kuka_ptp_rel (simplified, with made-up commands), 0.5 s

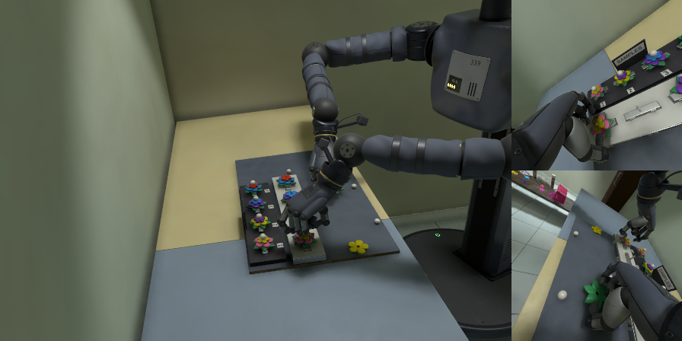R joints 83 39 -101 105 -109 40 -159, 510 -50 18, -5 4 -100, 61 80 0, 21, tips 17 22 107, 17 72 107, 6 43 69, -10 41 61, -22 40 55. L joints 77 28 -82 76 53 -61 46, 691 116 55, 0 0 -100, -99 14 0, 26, tips 16 -18 107, 17 -75 108, 7 -43 74, -10 -40 66, -22 -39 60. Torso joints 562. Camera 1059 810 667, -31 -82 -49, -91 40 -9

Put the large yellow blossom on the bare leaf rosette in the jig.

R: PTP_REL {A1 1.58, A2 -10.64, A3 3.97, A4 -10.58, A5 -9.51, A6 9.33, A7 23.91}
R: GRIP(20.1)
R: SET_middle({middle_x 0.0, middle_y -0.1, middle_z 2.0})
R: SET_ring({ring_x 0.0, ring_y -0.1, ring_z 0.9})
R: SET_little({little_x 0.8, little_y -0.1, little_z 0.9})
L: PTP_REL {A1 -0.66, A2 10.83, A3 -0.06, A4 10.20, A5 10.68, A6 6.05, A7 -18.69}
L: GRIP(26.1)
